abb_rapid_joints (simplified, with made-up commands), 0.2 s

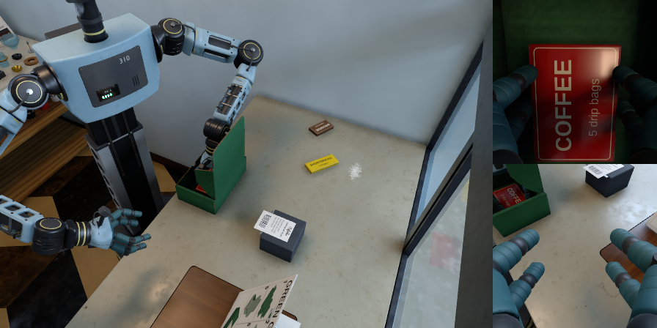R joints 30 67 -42 99 125 -53 16, 489 -196 193, 23 84 -50, 97 -26 0, 64, tips 19 -40 131, 19 40 131, -19 40 131, -19 -40 131. L joints 64 54 -102 117 60 -53 91, 373 132 28, 9 -26 -96, -93 -36 0, 67, tips 19 42 131, 19 -41 131, -19 -49 130, -19 49 130. Torso joints 818. Base. Camera 1074 -334 1024, -50 46 -73, 67 74 0
T_ROB_R: MoveAbsJ [29.8,66.6,-42.3,99.1,125.3,-52.7,15.7], v10, fine, tool0;
T_ROB_R: g_MoveTo 63.9;
T_ROB_R: Set_thumb [18.9,-40.0,130.8];
T_ROB_R: Set_index [18.6,40.1,131.2];
T_ROB_R: Set_middle [-18.6,39.9,131.2];
T_ROB_R: Set_ring [-18.6,-39.9,131.3];
T_ROB_L: MoveAbsJ [64.2,54.4,-101.8,117.0,59.9,-53.0,90.8], v10, fine, tool0;
T_ROB_L: g_MoveTo 67.1;
T_ROB_L: Set_thumb [18.5,41.9,131.3];
T_ROB_L: Set_index [18.6,-41.4,130.9];
T_ROB_L: Set_middle [-18.6,-48.6,130.5];
T_ROB_L: Set_ring [-18.6,48.5,130.5];
Set_torso [818.3];
Set_base [0.0,0.0,0.0];

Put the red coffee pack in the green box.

T_ROB_R: MoveAbsJ [29.9,66.6,-42.3,99.1,125.3,-52.8,15.7], v10, fine, tool0;
T_ROB_R: Set_thumb [18.9,-40.3,131.6];
T_ROB_R: Set_index [18.6,40.0,131.3];
T_ROB_R: Set_middle [-18.6,40.6,130.6];
T_ROB_R: Set_ring [-18.6,-39.9,131.5];
T_ROB_L: MoveAbsJ [64.1,54.1,-101.8,116.7,59.9,-53.1,90.9], v10, fine, tool0;
T_ROB_L: g_MoveTo 111.7;
T_ROB_L: Set_thumb [18.5,65.9,129.3];
T_ROB_L: Set_index [18.6,-67.4,128.9];
T_ROB_L: Set_middle [-18.6,-18.6,133.5];
T_ROB_L: Set_ring [-18.6,18.5,133.5];
Set_base [0.0,-0.1,0.0];
